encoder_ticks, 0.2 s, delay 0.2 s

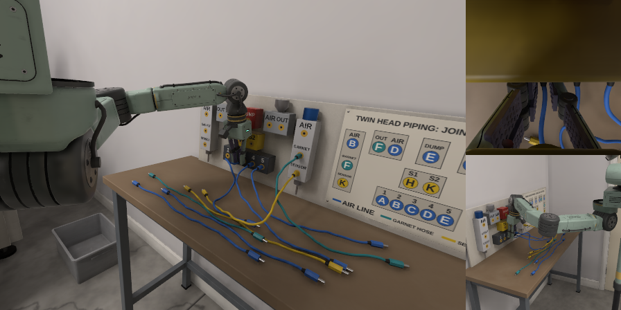R joints -60 95 79 97 -88 -89 -37, 794 99 102, 24 0 -97, -1 -100 0, 13. Torso joints 619. Base. Camera 166 -353 353, 76 58 -29, 63 -77 8
1370,3126,2950,3152,1050,1033,1624,13,619,0,0,2048

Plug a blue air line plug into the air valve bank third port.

1369,3127,2949,3153,1050,1032,1624,24,619,0,0,2048
